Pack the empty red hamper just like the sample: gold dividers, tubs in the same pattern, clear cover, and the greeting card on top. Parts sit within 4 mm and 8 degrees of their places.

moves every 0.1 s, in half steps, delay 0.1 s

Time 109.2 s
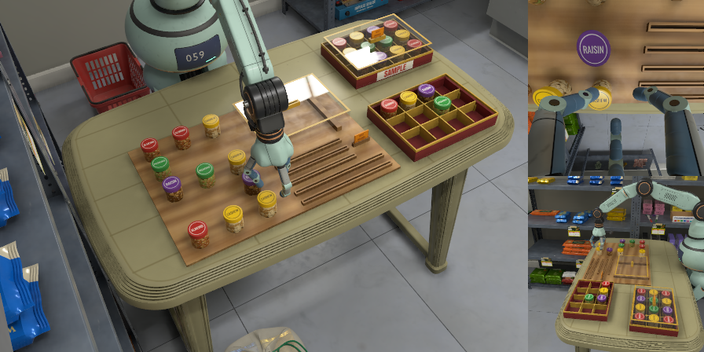C547 R493738468503600499600497497056t500464646i531518647m469518646e464632540

R476502477
R489500488
R497500497
R500500500
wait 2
R502518500
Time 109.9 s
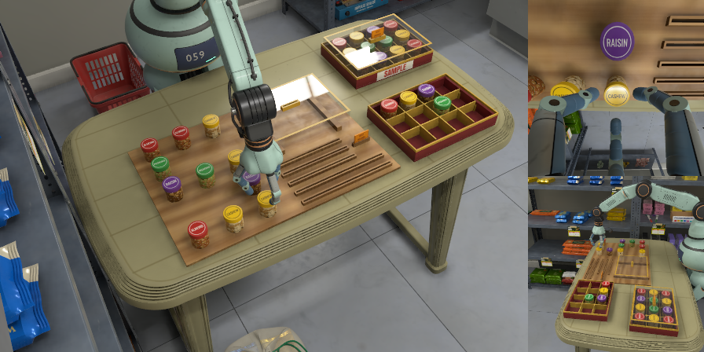C547 R488738464503600498600497497056t500464646i531518647m469518646e460635537

R502534500i499499500
R502536500t500505499i493496498m507496499
R502528500t500500501i499499500m501500500
R500516502t500507499i491495498m509495498
Rt500499501i502501501m498501501
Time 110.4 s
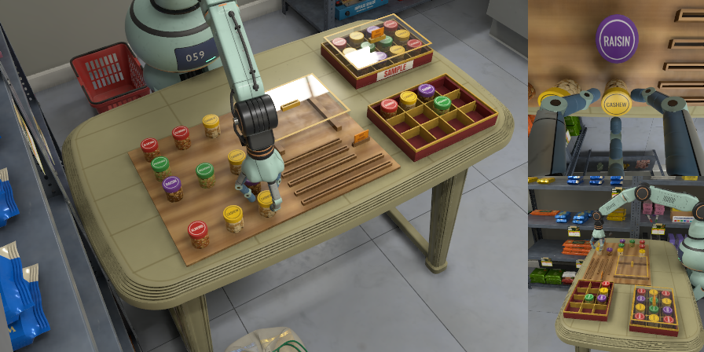C547 R489745464503600498600497497049t500466646i528516646m472516646e461641536

R500500500t500499500
Rt500504500i502501501m502499501
Rt500505500
hold
Rt500499500m504498500
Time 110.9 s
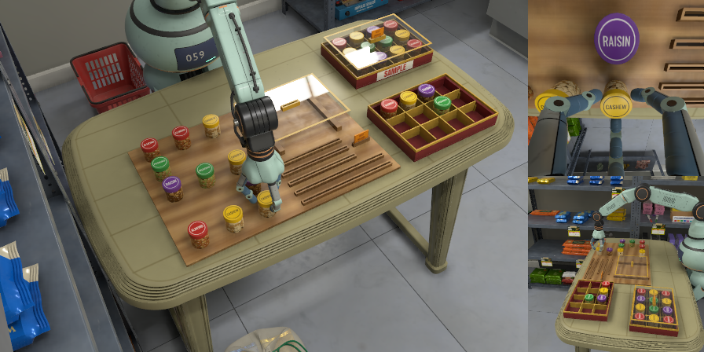C547 R489746464503600498600497497044t500471647i528516647m475515647e461641536

Rt500501500i499499500m501499500
Rt500508497i490494496m509494496
Rt500516494i482489492m518490491
Rt500519492i477487489m523487488
hold
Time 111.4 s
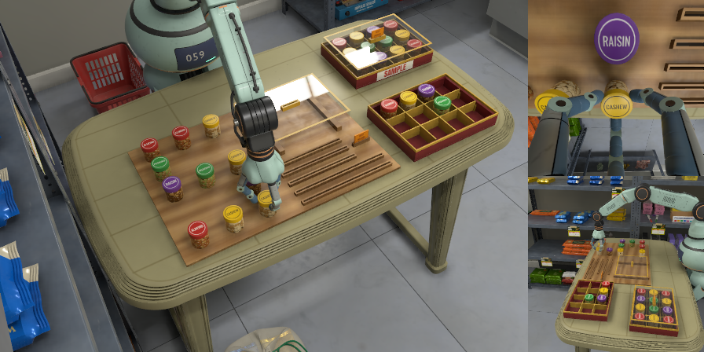C547 R489746464503600498600497497040t500472646i526515646m477513646e461641536

hold
R500476500t500517493
R503452503
R523434517
R546436534
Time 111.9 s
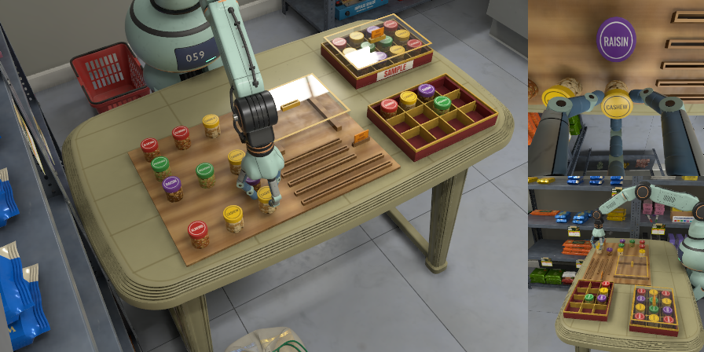C547 R489741464503600498600497497039t500473646i526515646m478513645e461637537

R568458549500500500500
R583484559
R589496564
R588500562500500498500
R588500562
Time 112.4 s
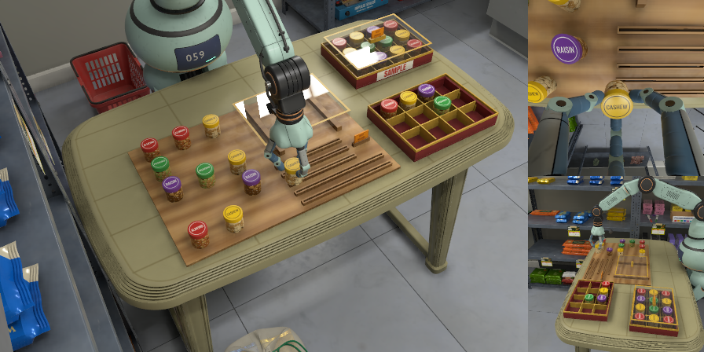C547 R508732478503600498600497497039t500473646i526515646m478513645e470626545

R589500564
R589500564
R587500565
R589500566
R589500564500500498500
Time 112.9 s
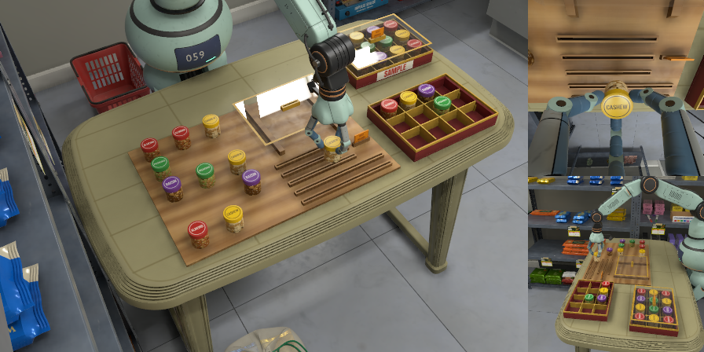C547 R535732497503600497600497497039t500473646i526515646m478513645e485625556

R590500562
R589498564
R586500563
R588500562500500498500
R586500561
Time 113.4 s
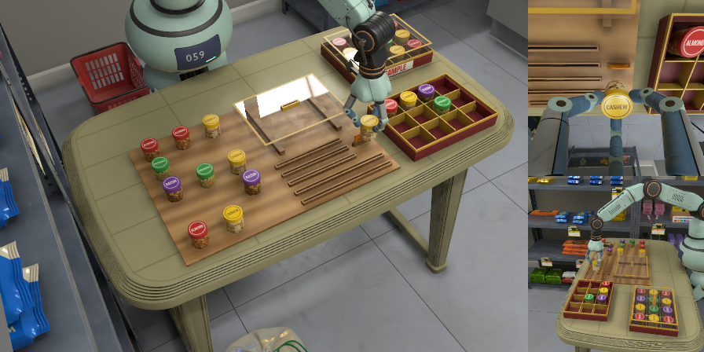C547 R557732513504600497600496496039t500473646i526515646m478513645e495629563

R581500558
R569500551
R556500539
R540500529i478488490m520488490
R528500520
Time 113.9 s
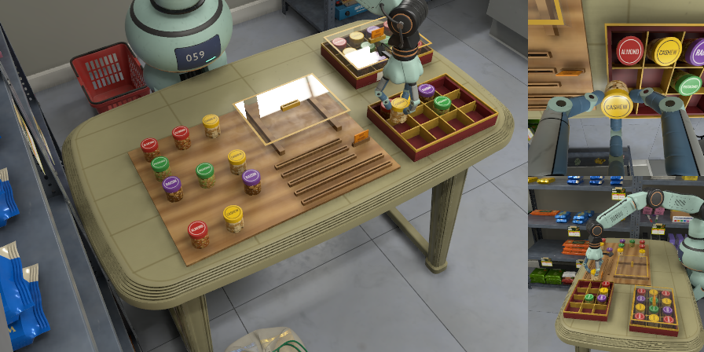C547 R577732527504600497600496496039t500473646i526515646m478513645e505639571

R515500511
R505500503500500498500
hold
hold
hold
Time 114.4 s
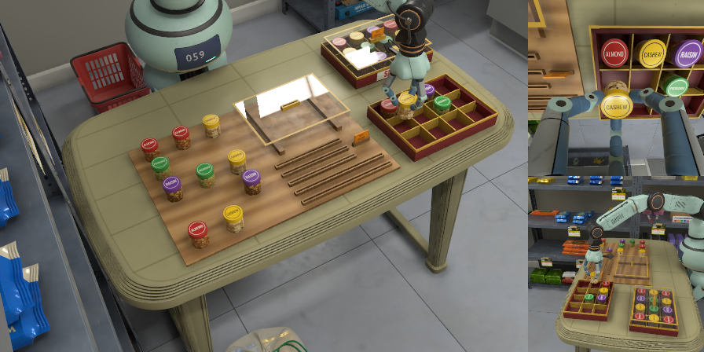C547 R581732530505600497600495496039t500473646i525515646m477513646e506641573

R500520498
R499542496
R497552497
R500552498
R500544500
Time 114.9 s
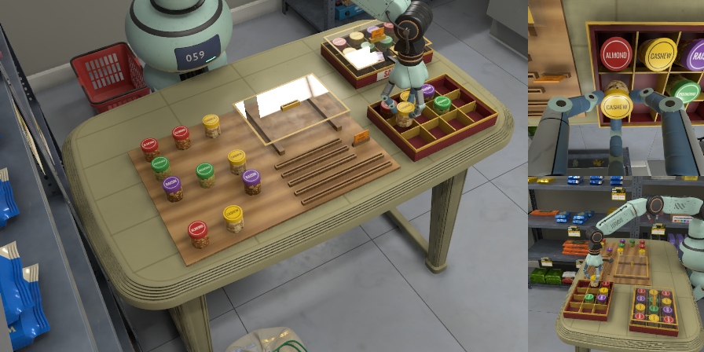C547 R581741529505600497600495496039t500473646i525515646m477513646e507649572

R500530502t500513495i483491493m516491493
R500514500t500505498i494497498m506497498
R500508500t500499500i501500500m499500500
Rt500497500i503501500m497501500
Rt500496500i503501500m498501500
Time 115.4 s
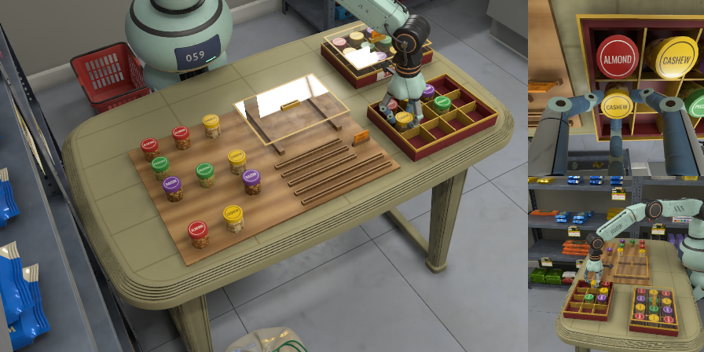C547 R581747529505600497600495496042t500472646i527516646m476514646e508652572

Ri502501500
Ri500501500m499501500
R500496500i499500500
R500478500
R495458497t500497500i502501500m496502500
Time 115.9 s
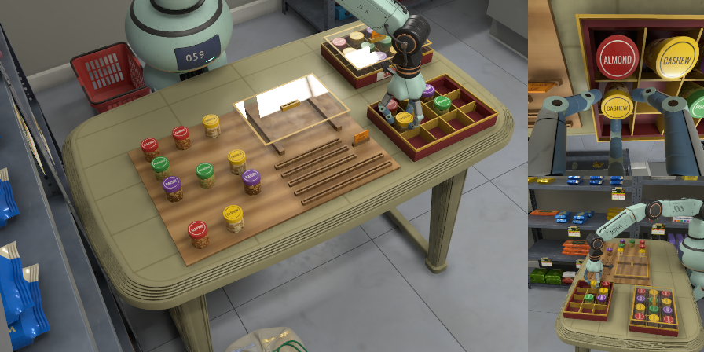C547 R581746530505600497600495496047t500468646i528517646m474515646e508650572

R468458479
R438468460t500497501i503501501m496502501
R421482448t500498501i502501501
R415494443m498501500
R413500444499500502500t500499500
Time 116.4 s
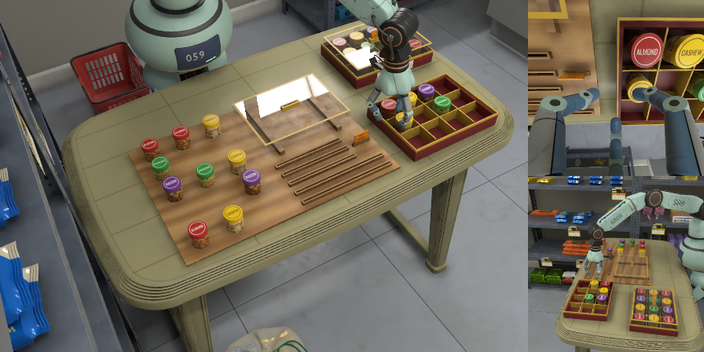C547 R567738521506600496600494496055t500464647i531518647m469518647e499634566

R411500442
R411500442
R410500440
R413500442499500502500
R413498442
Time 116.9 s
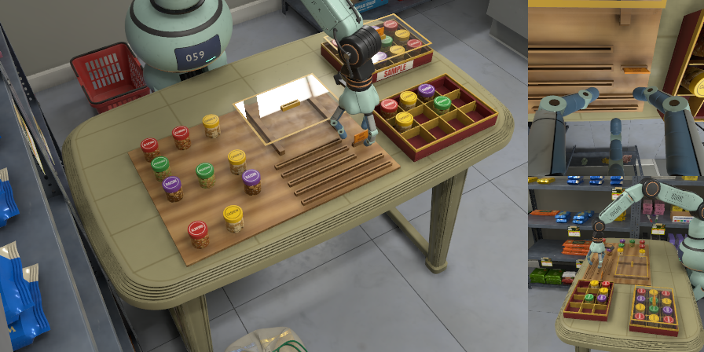C547 R545738506505600496600495496056t500464647i531518647m468518646e490628559

R413500444
R413500442
R411500442499500502500
R413500444
R413500442
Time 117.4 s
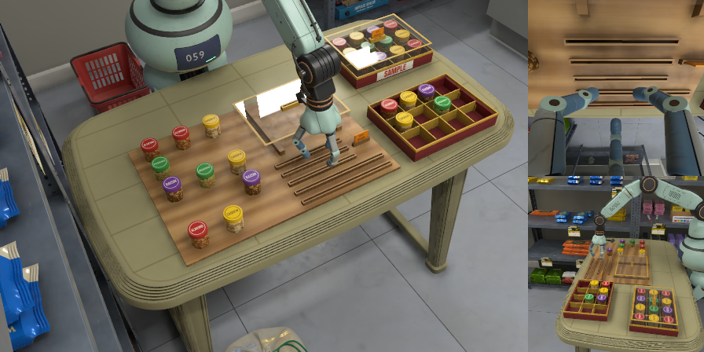C547 R518738489504600495600496497057t500464647i531518647m468518646e475624549

R413500442
R413500444498500500500
R413500442
R415500443499502502500
R415500443
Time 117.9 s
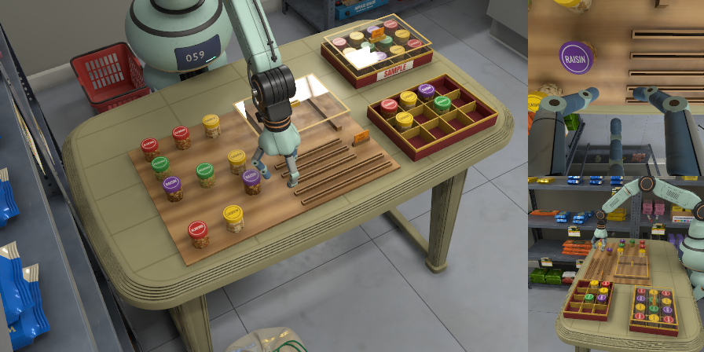C547 R497738474504600494600496497057t500464647i531518647m468518646e465626543

R413502444499500502500
R411502442
R410500440496500501500
R413500442
R418500445
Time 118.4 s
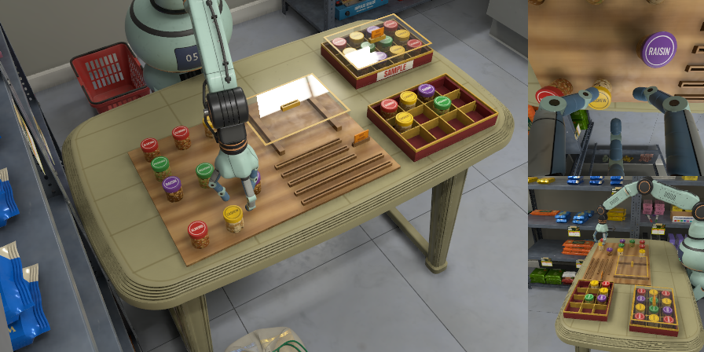C547 R472738458502600493600498496057t500464647i531518647m468518646e453632536

R426500451
R435500457499500502500
R447502464
R460502473
R473500482
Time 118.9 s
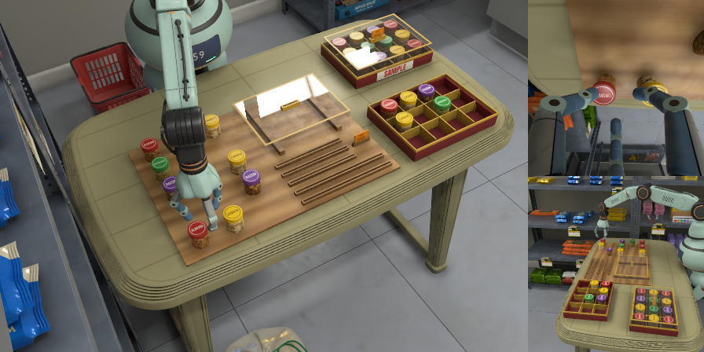C547 R453738445501600492600498497057t500464647i531518647m468518646e442644530

R487500491
hold
hold
hold
hold
R500518500
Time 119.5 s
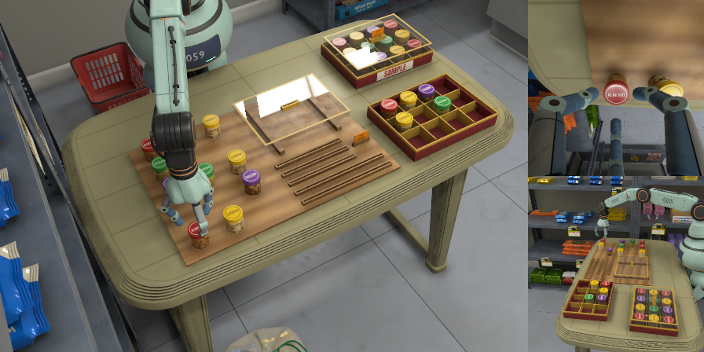C547 R449738443501600492600499496057t500464647i531518647m468518646e440647530

R500534500t500501500i499499500
R500538500t500505499i493496498m506497499
R500532500t500501500i499499500m501500500
R500518500t500507499i491495498m508495498
Rt500499501i502501501m499501501
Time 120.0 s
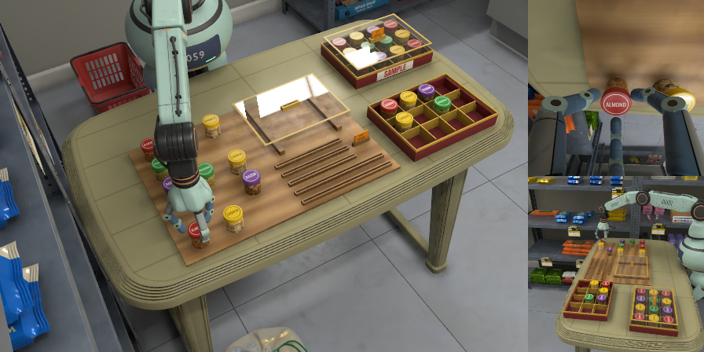C547 R449745443501600492600499497050t500466646i528516646m471517646e440653529

hold
Rt500504501i502501501m502499501
Rt500505500
Rt500506500
Rt500501500m504497500
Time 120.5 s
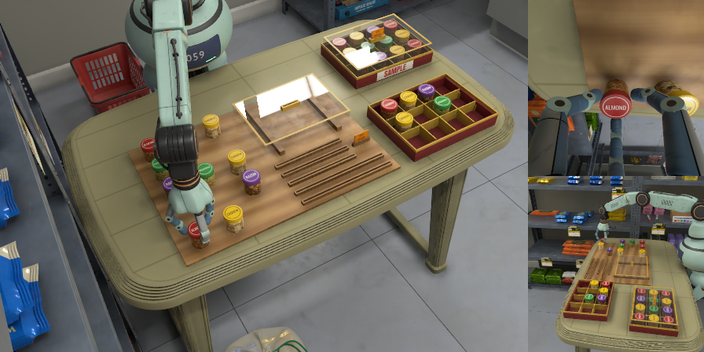C547 R449746443501600492600499496046t500470647i528516647m474515647e440653529

Rm504497500
Rt500505498i495497498m505497498
Rt500513495i486492494m512493494
Rt500520492i478487490m520489490
Rt500520492i477487490m521487489
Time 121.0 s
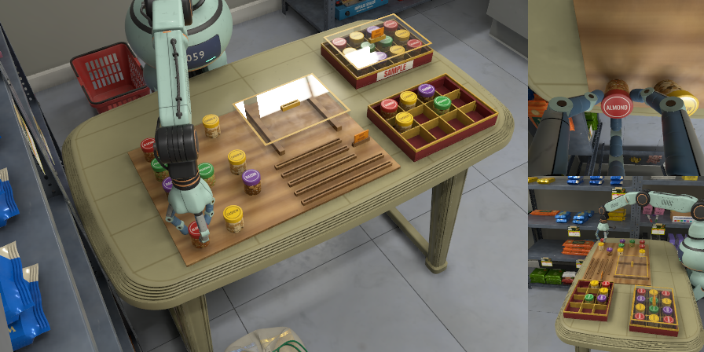C547 R449746443501600492600499496040t500473646i526515646m477514646e440653529

hold
hold
R500476500i478486489
R505450503
R521432511
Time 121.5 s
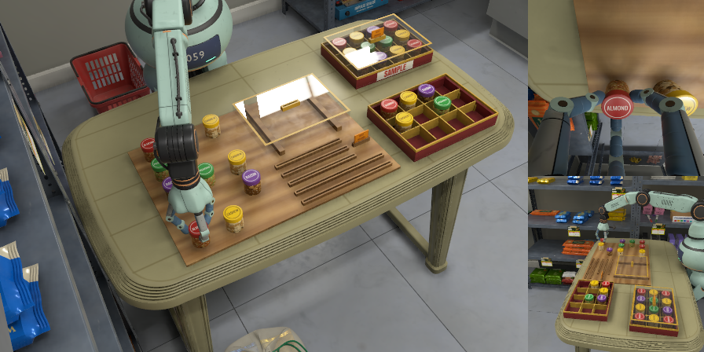C547 R449744443501600492600499496039t500474646i526516646m477514646e440652529

R543430524500500500500
R570448538
R589478548
R597494549
R595498550
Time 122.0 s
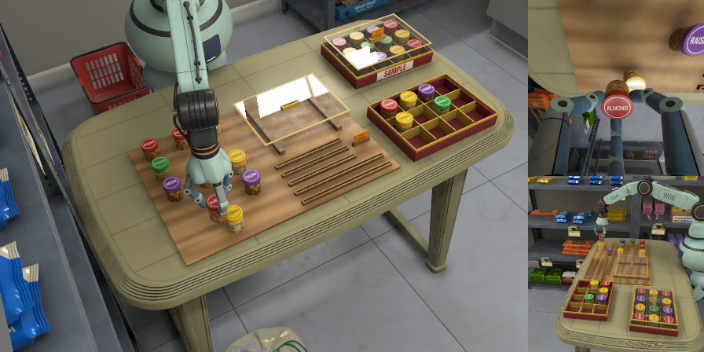C547 R466730452501600491600499496039t500474646i526516646m477514646e451631535

R598500551i479485489
R598500551
R596500552
R598500551
R598500551
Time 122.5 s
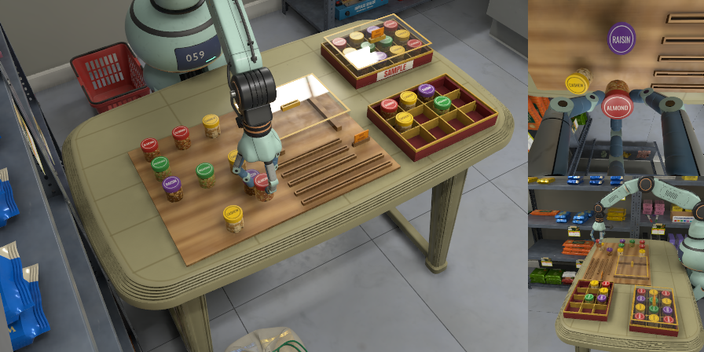C547 R493730466501600491600499496039t500474646i526515646m477514646e465626542

R593500548
R593500548
R586500546
R574498539
R562500532
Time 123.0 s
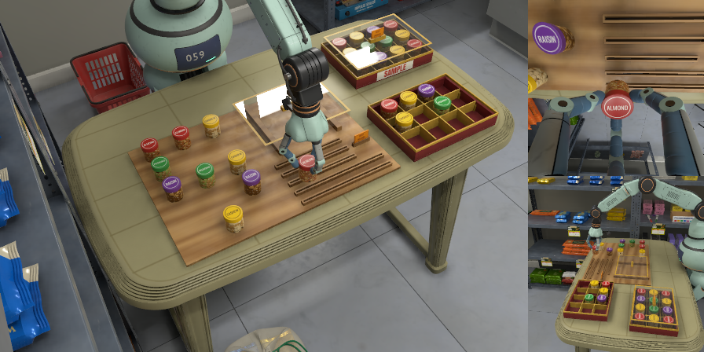C547 R518730479501600492600499496039t500474646i526515646m477514646e476627549

R545500524
R529500515
R514500507
R505500503
hold
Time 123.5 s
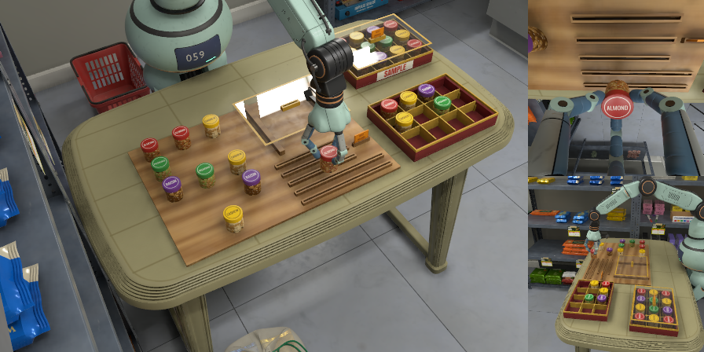C547 R527731484501600492600499496039t500474646i526515646m477514646e480628551

hold
hold
B500503500
B500507500
B500511500
B500515500
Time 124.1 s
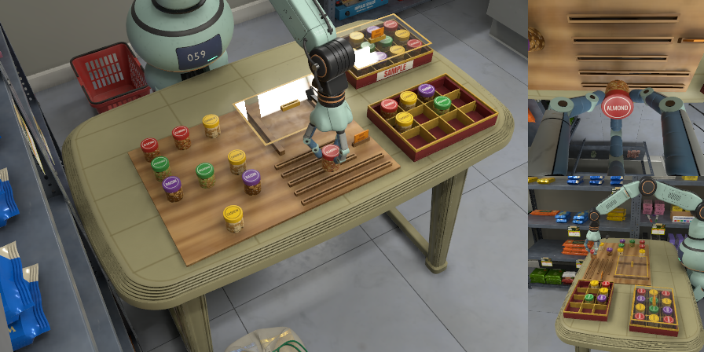C547 R529730485501600492600498496039t500474646i526515646m477514646e481628551

B500519500
B500522500
B501526500
B501529500
R502500500 B500531500
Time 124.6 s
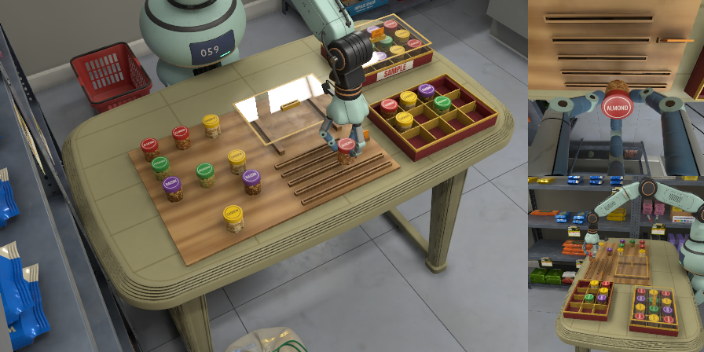C547 R539730490501600492600498496039t500474646i526515646m477514646e491628556

B500533500
B500535500
B500537500
Ri479484489 B500537500
B501538500
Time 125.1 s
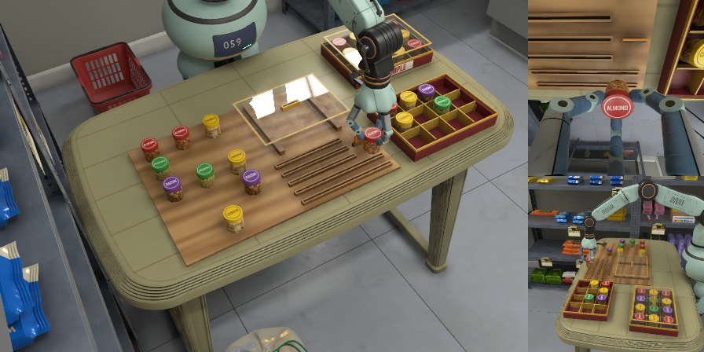C547 R558730500501600492600498496039t500474646i526515646m477514646e511628567

B501537500
B500536500
B500534500
B500533500
Rm519486489 B500530501
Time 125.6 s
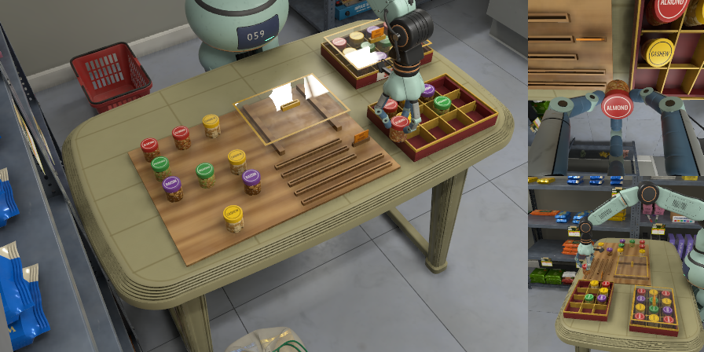C547 R574730508501600492600499496039t500474646i526514646m478514646e525628574

B500528501
B501525500
B501521499
B500517500
B500513500
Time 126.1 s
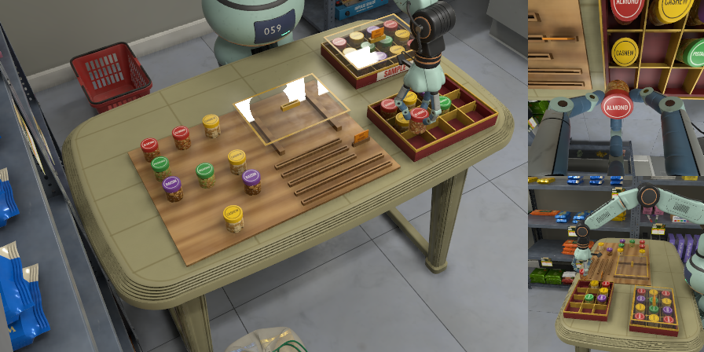C547 R587731515501600492600499496039t500473646i526514646m478513645e540628581

B500508500
B500504500
hold
hold
hold
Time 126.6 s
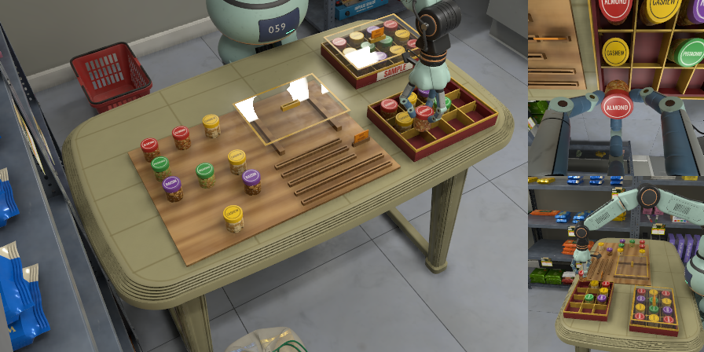C547 R589730516501600492600498496039t500473646i526514646m478513645e542628583

hold
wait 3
R498520499504500501500
R497542495509500502500
R497556495i478486490m518486490
R500560498
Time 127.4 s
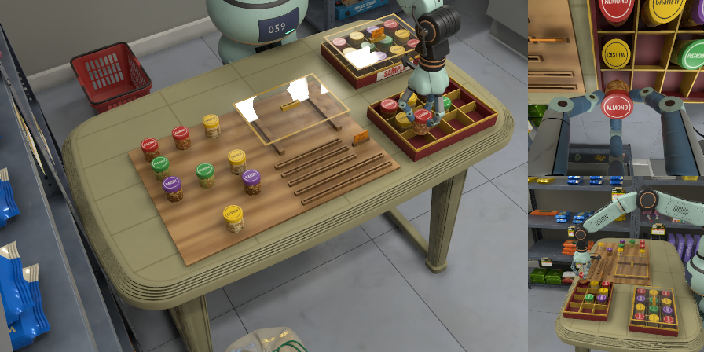C547 R589736515500600496600500496039t500473646i526514646m478513645e543635580

R500550500
R500536500500500500500t500514494i484489493m514489493
R500520500t500505498i494496498m505496498
R500508500t500499500i501500500m499501500
R500502500t500497500i503502500m498502500
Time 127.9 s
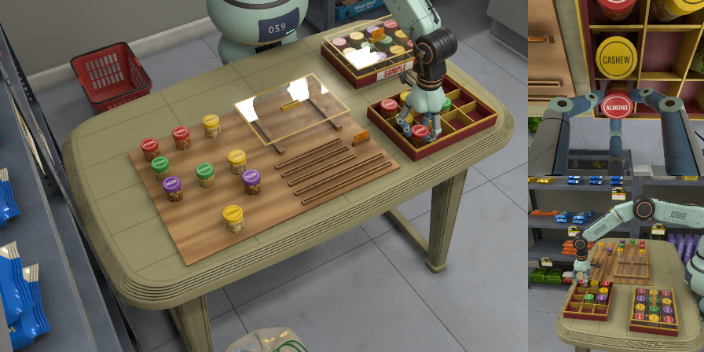C547 R589747515500600496600500496040t500472647i526515646m477513646e544642579

Rt500496500i504502500m497502500
hold
Rt500497500i501501500m497502500
R500496500i499500500
R498478500m498502501
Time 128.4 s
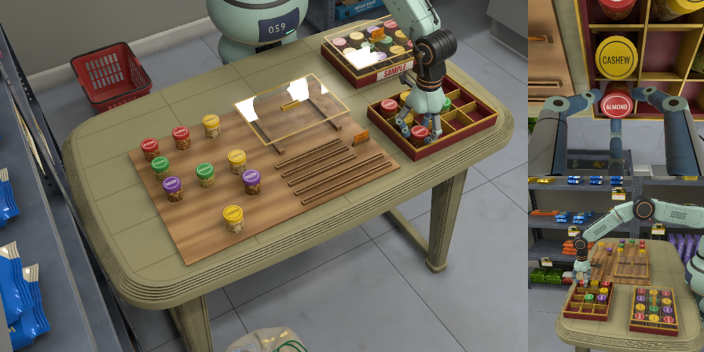C547 R589747515500600496600500496049t500468647i530517646m474515646e544642579

R492460500t500497500i501501500m496502501
R466456496t500497500
R436462492
R413478489502500500500i501501500
R402494488m499501500
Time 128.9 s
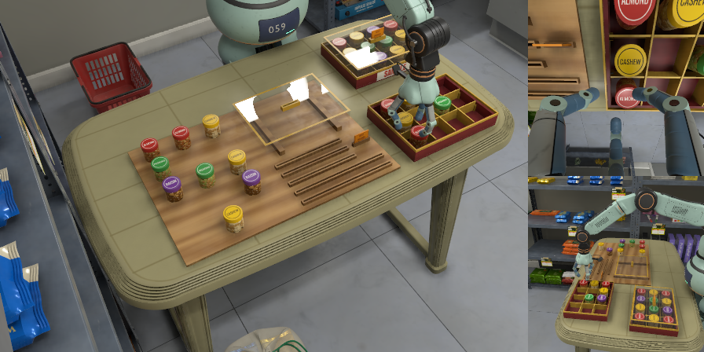C547 R581738514500600496600499497055t500464647i531518646m469517647e539631579

R400500486
R398500487502500501500
R398500487
R398500487
R398500487
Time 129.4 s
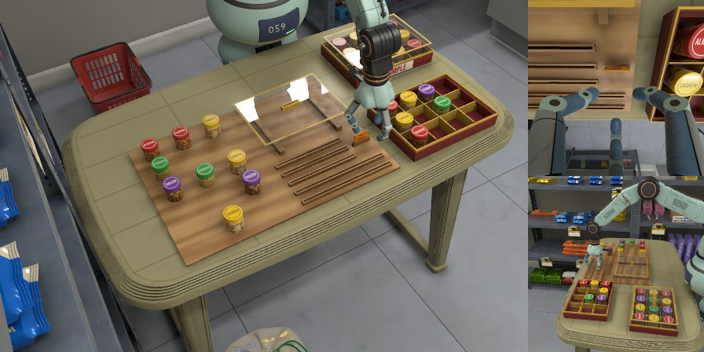C547 R553737511501600497600499496056t500464647i531518646m469518647e525622576

R400500486
R398500487502500501500
R400500486
R398500487
R400500486
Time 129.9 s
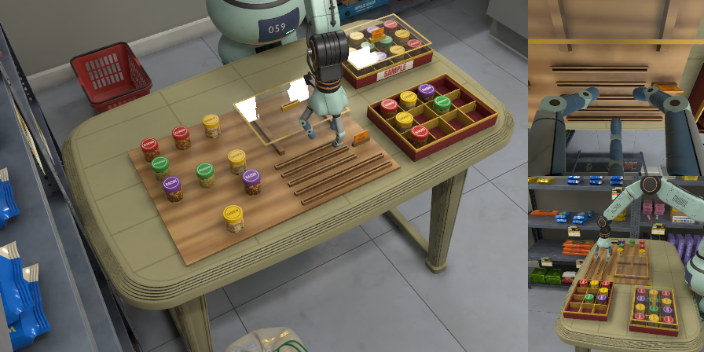C547 R525737507501600498600499497056t500464647i531518646m469518647e511618573

R398500487
R398500487502500501500
R398500487
R400500486
R406500489500502500500
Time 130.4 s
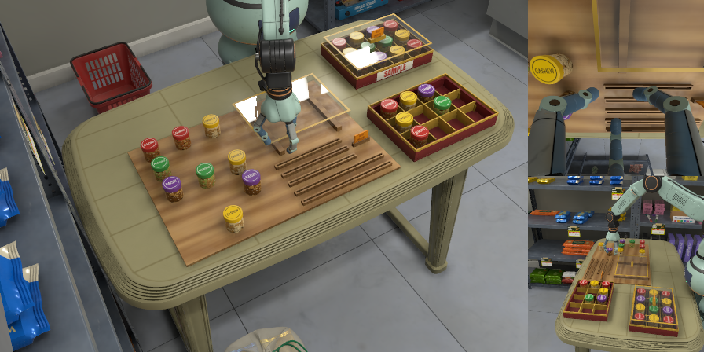C547 R494737503500600499600500497056t500464647i531518646m469518647e494619570

R410500488
R423500489
R438502493
R455500495
R468500496500500502500
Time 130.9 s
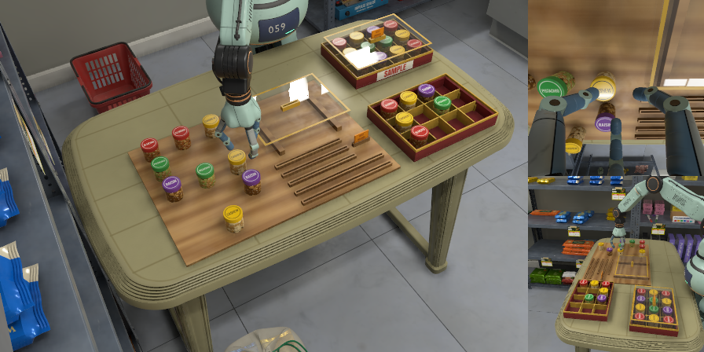C547 R473737501501600499600499496056t500464647i531518646m469518647e484622569

R483500498
hold
R500500500
hold
hold
R500520500
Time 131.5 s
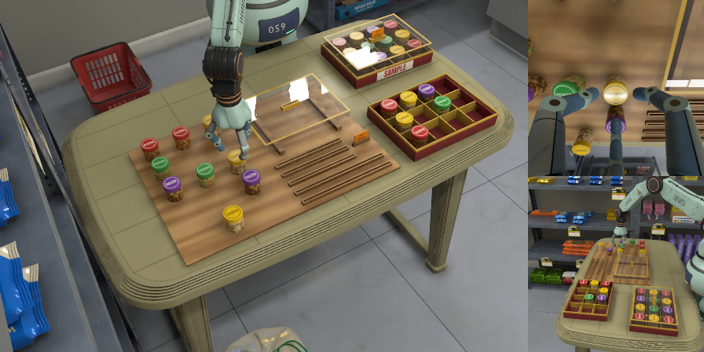C547 R470737500500600499600500496056t500464647i531518646m469518647e483622569

R500538498t500501500m501499500
R500540498t500505499i494497499m507496498
R500532498t500501500i500500501m501499500
R500518500t500506498i492495498m508495498
Rt500499501i501500501m498501501
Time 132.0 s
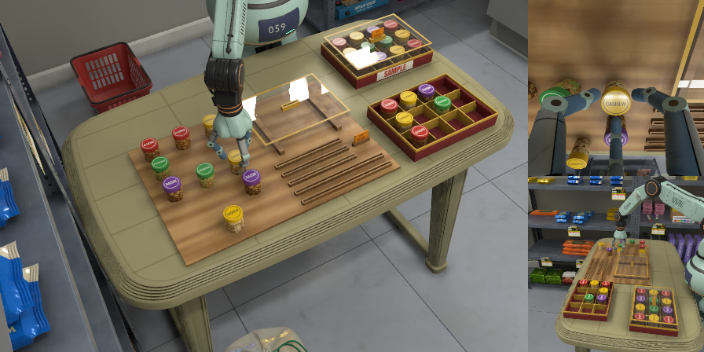C547 R470746500500600500600500496050t500466646i529517646m472516646e482628566

hold
Rt500503501i498499501m502499501
Rt500505500i496498500
Rt500506500
Rt500501500i498499500m504498500
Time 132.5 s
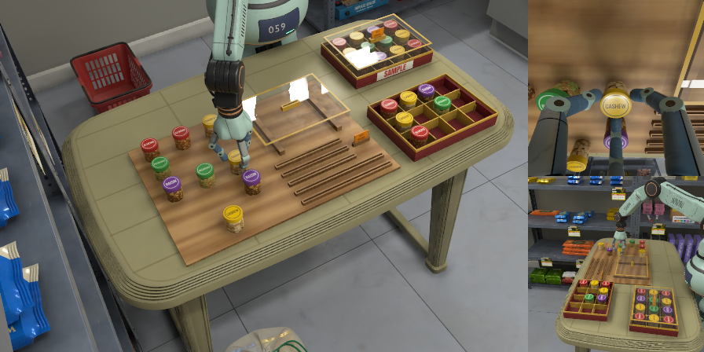C547 R470746500500600499600500496043t500470647i526515647m475515647e482628566

Rt500504499i496497499m504498499
Rt500511496i487492495m513493495
Rt500518493i479487490m520488490
Rt500520492i476486488m523487488
R500500500t500519492
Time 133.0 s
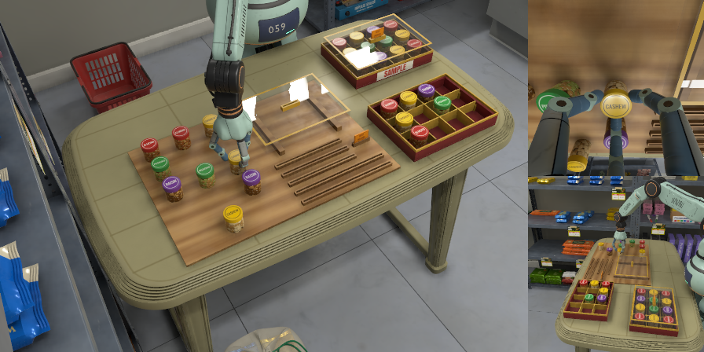C547 R470746500500600499600500496039t500472646i524514646m477514646e482628566

hold
hold
R500478500
R502454501
R517434504
R537424507502500500500
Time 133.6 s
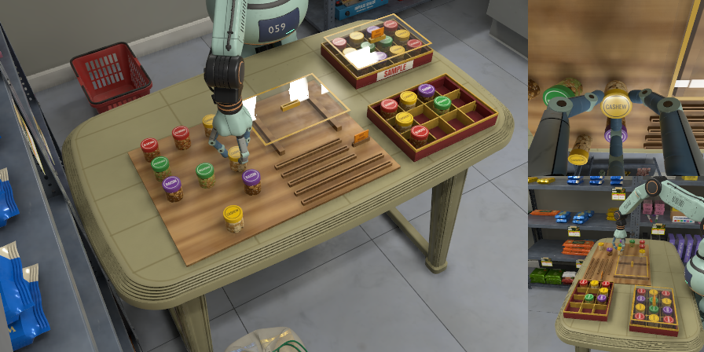C547 R470741500500600499600500496039t500472646i524514646m477514646e483625568

R565440512
R587468519
R598486520
R602496521500500498500
R602500521
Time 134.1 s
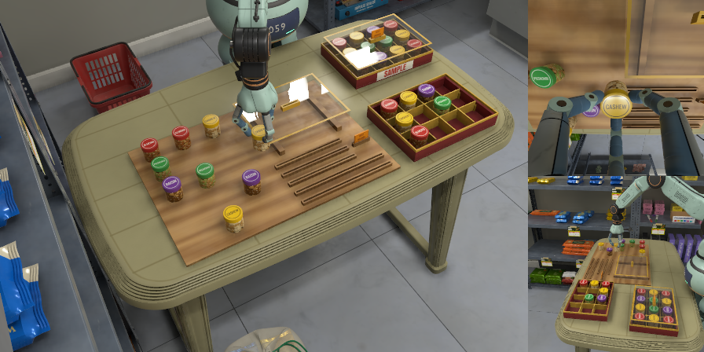C547 R492728504500600500600500496039t500472646i524515646m477514646e496612574

R602500521
R601498522
R599500522
R601500522
R600500520
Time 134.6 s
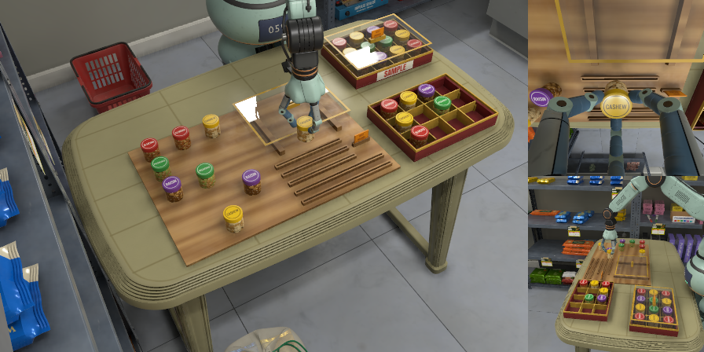C547 R517728510500600499600500496039t500472646i524515646m477514646e507610577

R600500520
R602500521
R601500522500500498500
R603500523
R601500522
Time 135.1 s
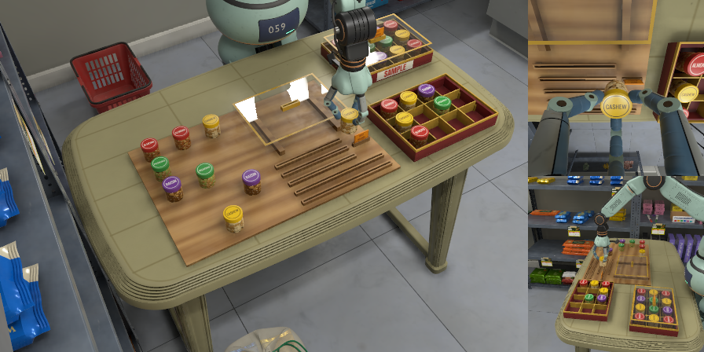C547 R545728516501600499600499496039t500472646i524515646m477514646e521612580

R602500519
R602500519
R602500521498500499500
R601500522
R601500522
